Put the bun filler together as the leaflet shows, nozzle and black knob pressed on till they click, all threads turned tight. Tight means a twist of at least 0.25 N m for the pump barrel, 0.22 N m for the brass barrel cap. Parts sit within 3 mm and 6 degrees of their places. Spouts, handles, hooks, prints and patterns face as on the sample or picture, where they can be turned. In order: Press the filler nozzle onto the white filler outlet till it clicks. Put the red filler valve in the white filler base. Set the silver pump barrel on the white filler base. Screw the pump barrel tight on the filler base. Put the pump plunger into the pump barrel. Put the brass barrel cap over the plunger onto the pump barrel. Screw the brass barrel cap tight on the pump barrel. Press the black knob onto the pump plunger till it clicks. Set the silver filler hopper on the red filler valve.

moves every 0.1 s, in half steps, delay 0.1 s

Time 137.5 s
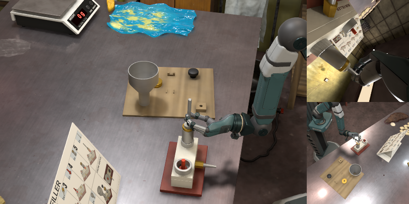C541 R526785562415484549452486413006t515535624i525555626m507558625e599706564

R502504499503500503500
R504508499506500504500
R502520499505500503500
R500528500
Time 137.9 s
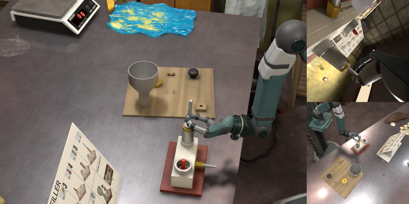C541 R526787562415481549452488413007t515535624i525555626m507558625e597709563

R500526500
R500518500
R502510499
hold
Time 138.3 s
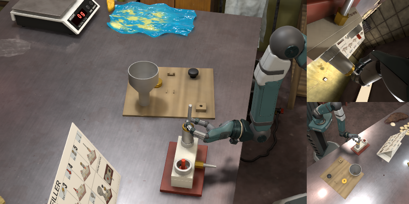C541 R526791562415481549452488413006t515535624i525555626m507558625e594712563

hold
R501498502
Rt501512496i498493497m499493497
Rt500504499i499498499m500498499
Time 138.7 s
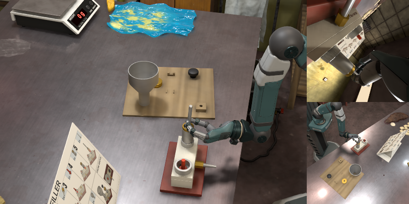C541 R526791562415481549452488413006t515535624i525555626m507558625e593713563

R500498500t500499500i500501500m500501500
Rt500497500i500503500m500503500
Rt500495500i500505500m500505500
Rt500494500i500510499m500506500
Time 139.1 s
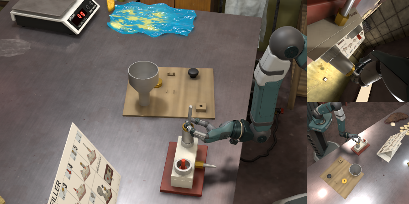C541 R526791562415481549452488413011t515533624i525557626m507560625e594712563

Rt500496500i499507499m500504500
Rt500499500i499504500
hold
hold
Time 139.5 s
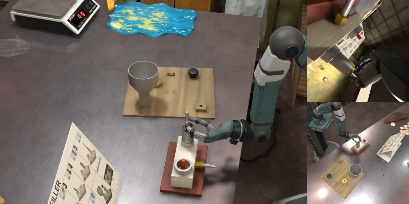C541 R526791562415481549452488413022t515528624i524565625m507565625e594712563

R500498500
R500486500
R500476500
R501466502
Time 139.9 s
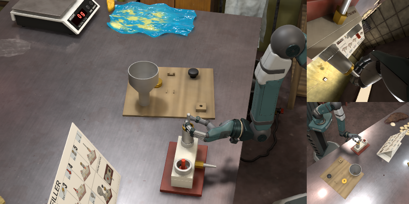C541 R526789562415481549452488413021t515529624i524565625m507565625e594711563

R501462502
R500466500
R500472500500500500500
hold
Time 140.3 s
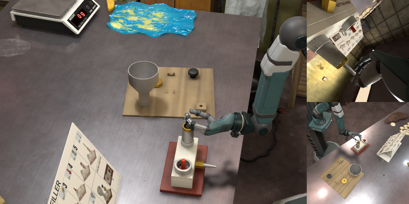C541 R526782562415481549452488413021t515529624i524565625m507565625e600705564

R500494500
hold
R500500500
hold
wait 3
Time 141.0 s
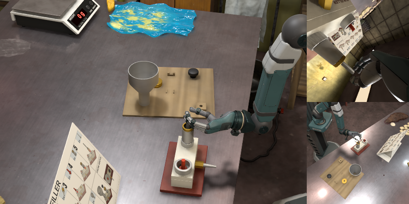C541 R526781562415481549452488413021t515529624i524565625m507565625e601703564

R498502501
hold
R500500500
hold
R502492499t500487501i500512500m500512501
R504480499497498497500t500477501i500523500m500523501
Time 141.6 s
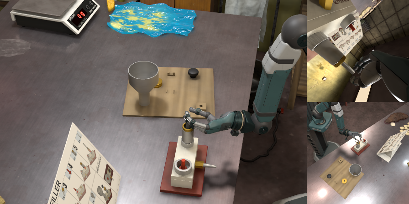C541 R526781562415481549452488413022t515529624i524565625m507565625e602703564

R492476507493500492500t500479500
R467482526489504485500
R452490546485508480500
R456492563479512475500
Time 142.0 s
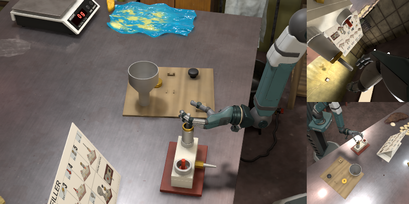C541 R523777564415488551451487414064t515508625i524587626m507587626e607698566

R467494572476514474500
R474494574477514476500
R477494575475516477500
R479494577475518477500
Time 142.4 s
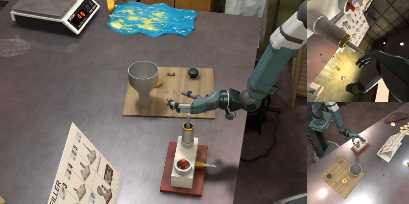C541 R515777579420511559440483422067t515506624i524588625m507588626e614693572

R484494577476518479500
R484496577474518479500
R481496576474518479500
R481494576475520481500
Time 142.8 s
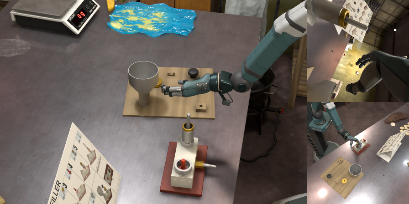C541 R512777595432535564428480434067t515506624i524588625m507588626e619689577

R481494576475520483500
R483496575475520483500
R483498575475520483500
R481496576473522484500
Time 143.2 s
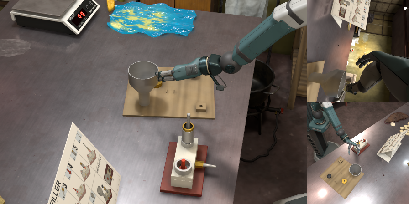C541 R508777611447555564416479449067t515506624i524588625m507588626e621689581

R481496576474522486500
R481496576476522485500
R483496573476522485500
R483496573475524487500
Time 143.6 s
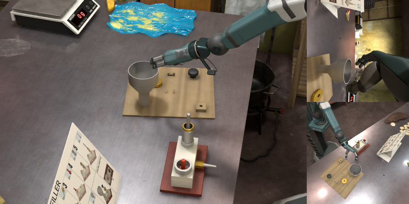C541 R505777627465573559407482467067t515506624i524588625m507588626e618691586

R481502576475524487500
R481510576477524487500
R481524576477524487500
R483542573477524489500
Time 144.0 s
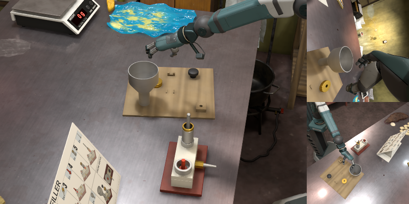C541 R501778643483586549402487487067t515506624i524588625m507588626e612697593

R483564569480522490500
R484582558482518491500
R488594544487516494500
R490600533490512497500
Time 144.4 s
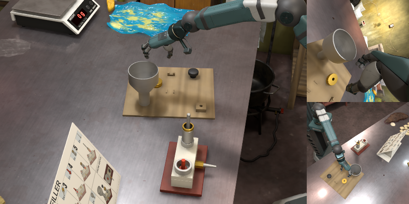C541 R498791657497593536400495505067t515506624i524588625m507588626e602710602

R493598528492510496500
R493592523494508496500
R494574519495506497500
R496550512497504499500
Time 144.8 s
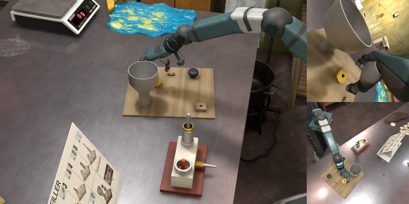C541 R497812663503596529401500513067t515506624i524588625m507588626e595725608

R498528507
R499512503
hold
hold
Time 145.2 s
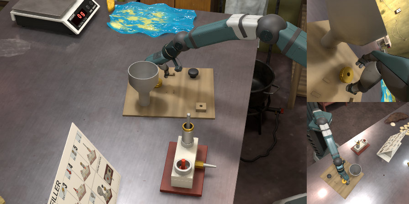C541 R496820665505596528401500515067t515506624i524588625m507588626e593731610

hold
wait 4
R499510498t500504500i500499500m499499499
R501520496t500510500i500496500m499496499
R501528496t500505500i500498500m500498499
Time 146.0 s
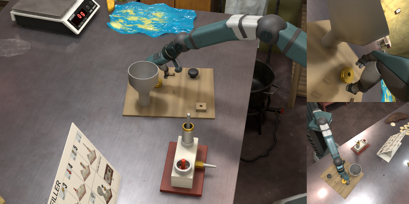C541 R496821664504596528401500515065t515508624i524587625m506587625e592731610

R501530497t500510500i500494500m500495500
R499526498t500497500i500499500m500499500
R499518498
R499510498
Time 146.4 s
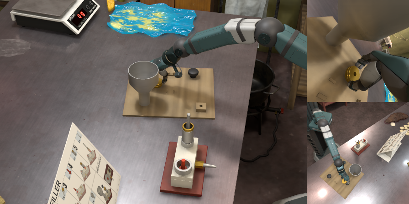C541 R496827664504596528401500515054t515514624i524583625m506583625e591734611

R500504500t500497500
hold
hold
Rt500505500i500495500m500495500
hold
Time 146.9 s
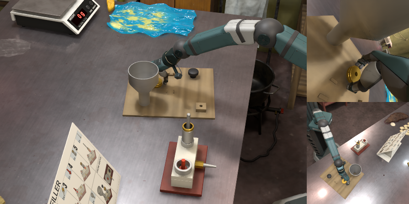C541 R496828664504596528401500515059t515510624i524584625m506584625e591735611

Rt500505500i500495500
Rt500504500i500495500m500496500
Rt500504500i500495500m500496500
Rt500504500i500495500m500496500
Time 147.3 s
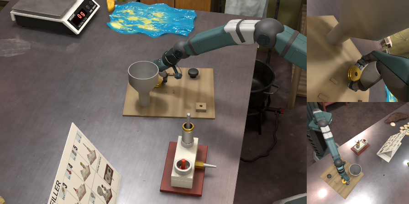C541 R496828664504596528401500515047t515515624i524577626m506577625e591735611

Rt500501500i500499500m501500500
Rt500506499i499497499m500498499
Rt501513498i499494499m500495499
Rt501516498i499492499m500493499
Rt501515498
Rt501516497i499491498m500492498
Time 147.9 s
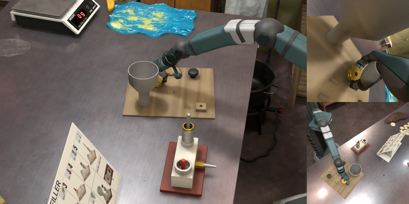C541 R496828664504596528401500515044t515517624i524576625m507576625e591735611

hold
hold
R500490500i499491499
R500482500
R500476500501502502500
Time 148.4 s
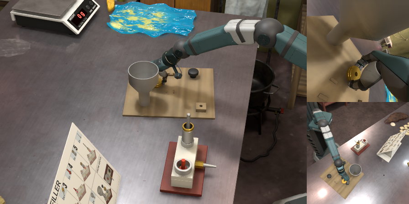C541 R496827664505596528401500515044t515517624i524576625m507576625e591735611

R500480500
R500486500500500500500
hold
R499496498
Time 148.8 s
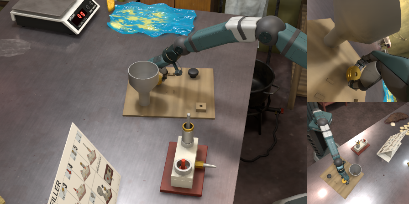C541 R496823664504596528401500515044t515517624i524576625m507576625e592732610

hold
R500498500
hold
R502490499
R504474499
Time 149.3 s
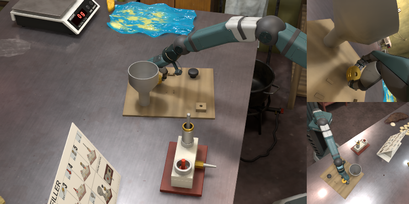C541 R496823664504596528401500515044t515517624i524576625m507576625e592732610

R511450494
R520428489
R526410483
R528402478
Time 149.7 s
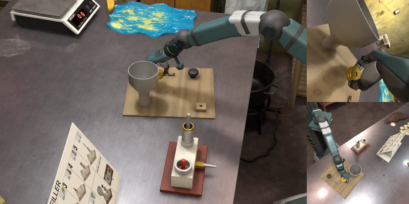C541 R498814663504596528401500515044t515517624i524576625m507576625e595724609

R531402466500498500500
R533408453499496498500
R529420435499494498500
R526434420499490498500
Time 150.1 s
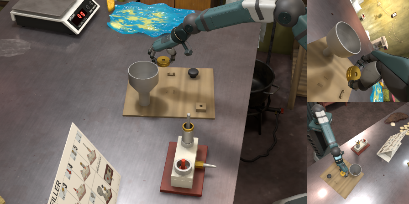C541 R504793655503596528401500513044t515517624i524576625m507576625e604708602

R524450408499488498500
R520466398500486500500
R517476393500484500500
R514480392499484498500
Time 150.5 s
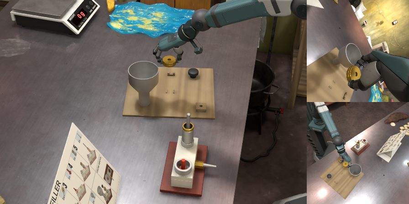C541 R510782637501596528400499505044t515517624i524576625m507576625e613696592

R513482390497484499500
R513482390497482499500
R515482389499482498500
R515482389499482498500
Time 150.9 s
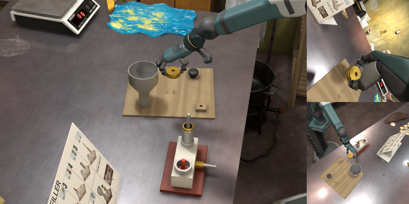C541 R513778614498596528400500492044t516517624i524576625m507576625e620690584

R515482389500480500500
R513480390500480500500
R515480389497480499500
R515478389497480499500
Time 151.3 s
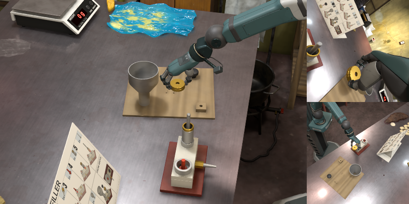C541 R517774588493596527403500476044t516517624i524576625m507576625e628685575

R517476395498480501500
R519476405500482500500
R516488429499486498500
R507510459
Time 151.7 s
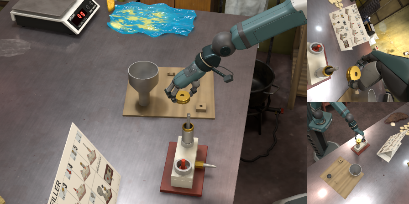C541 R520770570490596526407500464044t516517624i524576625m507576625e632683571

R501520485
R499512496
R501502497
hold
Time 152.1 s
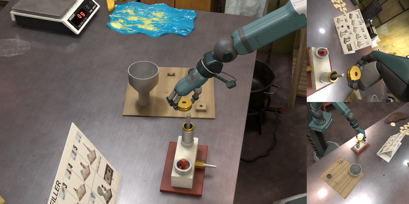C541 R521772565490596525408501461044t516517624i524576625m507576625e631683570

hold
hold
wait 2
R505506496500498500500
R511514494
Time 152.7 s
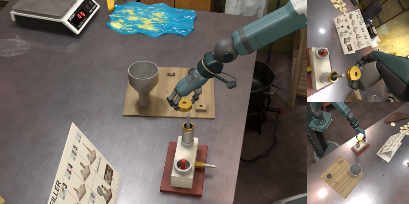C541 R521772565490596525408501461044t516517624i524576625m507576625e631683570

R516520492503496501500
R518524490503494501500
R514524491
R507520496
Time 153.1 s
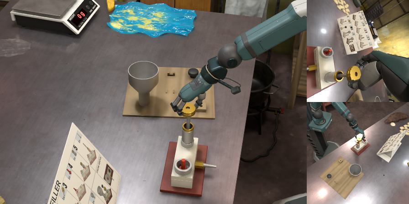C541 R524778563489596526409501458044t516517624i524576625m507576625e632683570

hold
hold
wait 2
R500500500
R500504500
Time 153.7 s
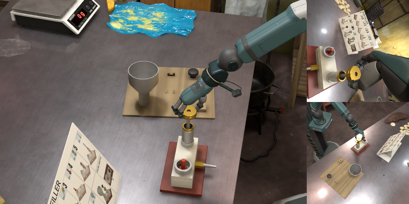C541 R525779563489596526409501458044t516517624i524576625m507576625e632683570

R500508500
R500510500
R500512500
R500512500
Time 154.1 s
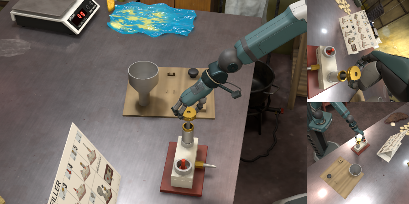C541 R525781563489596526409501458044t516517624i524576625m507576625e630684570

R500508500
hold
hold
R500500500
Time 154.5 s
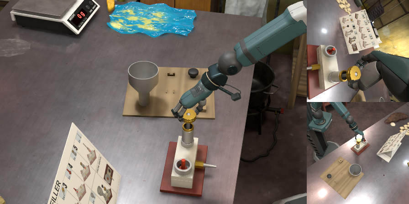C541 R525782563489596526409501458044t516517624i524576625m507576625e630684570

R500508500
R500516500
R500526500
R502530499
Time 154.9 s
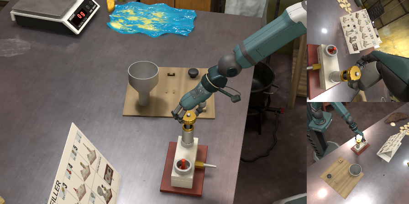C541 R524786563489596526409501458044t516517624i524576625m507576625e628685569

R503528501
R500520500
R500508500
R500502500
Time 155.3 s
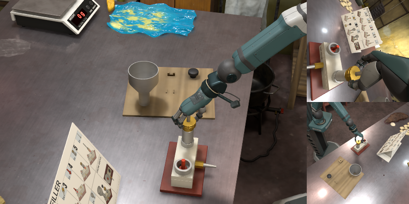C541 R525790563489596526409501458044t516517624i524576625m507576625e626686569

hold
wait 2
R500502500
R500508500
R500512500
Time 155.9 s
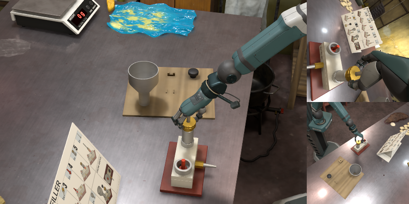C541 R525791563489596526409501458044t516517624i524576625m507576625e625686569

R500510500
R500508500
R500506500
Ri500492499m499492498
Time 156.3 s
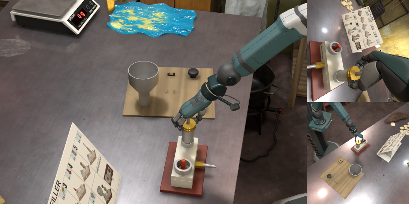C541 R525793563489596526409500458044t515517624i524576625m507576625e624687569

R500500500
hold
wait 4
R500500500497502499500
R500500500490512497500
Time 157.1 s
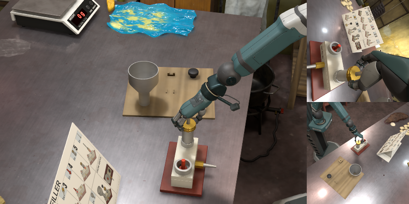C541 R525793563489596526409501458043t515517624i525575625m506576625e624686569

R499500503484522495500
R499500503481526494500
R499500503481528494500
R499500504480528496500
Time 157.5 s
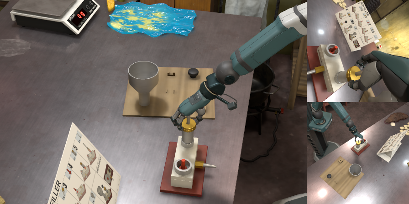C541 R525793563495598518404500471043t514517624i525575625m506576625e624687570

R499500504480528496500
R499500504480528496500
R499500504480528498500
R501500504481528500500
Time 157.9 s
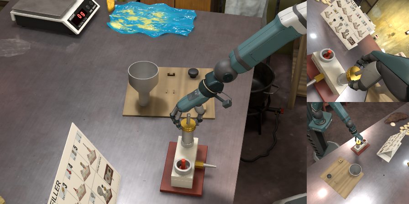C541 R525793563500600503400500491043t514518624i525575625m506576625e623687570

R501500504479528501500
R501502504479530501500
R501502504482526502500
R501500502488516502500
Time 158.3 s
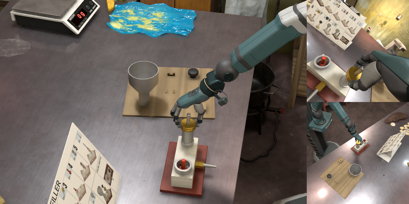C541 R525793563498599487401500515043t514518624i525575625m506576625e624687571

hold
Rt503516498
hold
R500502500t502512498i499494499m500494499
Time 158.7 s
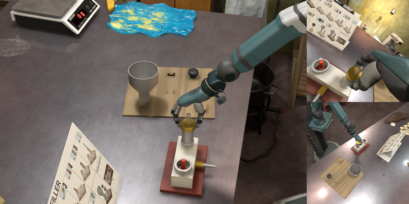C541 R525793563497599484402500520043t514518624i525575625m506576625e624686571

Rt500504500i500498500m500498500
Rt499499500i500501500m500501500
Rt499497500i500503500m500503500
Rt499495500i500505500m500505500
Rt500495499i499507499m500506500
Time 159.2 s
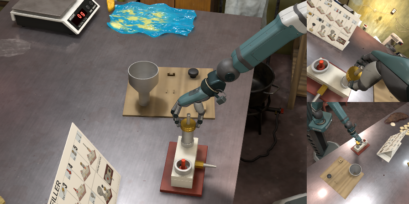C541 R525793563497599484402500520048t515515624i525577626m506578625e624687571

Rt500497500i499505500m501503501
Rt501499500i499502500
R499500496
R493504479500496500500
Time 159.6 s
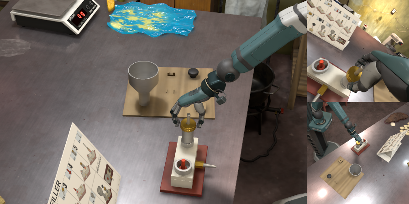C541 R525793563497599484402500520056t515511624i524582625m506582626e624687571

R487508460500492500500
R489508455502488499500
R500504462504488499500
R515498482504492499500
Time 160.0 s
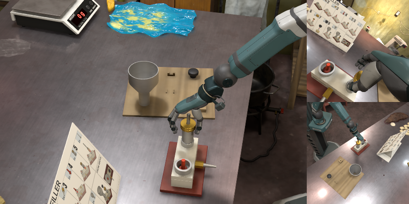C541 R523795556499599484401501513056t515511624i524582625m507582626e622688569

R526498502504496501500
R524500521
R517500537504502499500
R512500547504504499500
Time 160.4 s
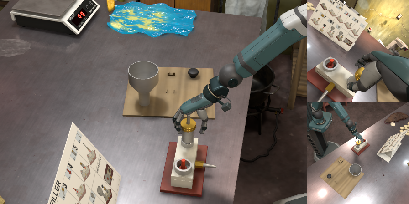C541 R527794557499599487401500511057t515511624i524582625m507585626e624686569

R510502554504506499500m499494499
R508502554504506499500m498491498
R504502549504504499500i499494500m499492498
R492502539504502499500i499492500m499497499
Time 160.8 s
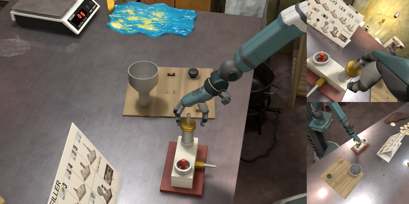C541 R528794567499599490401500514058t515511624i525587625m506581625e626686572

R479500526504500499500i499494500m500501501
R472500510504496499500i500498500
R470500493504492499500i500501500
R478500474504488501500
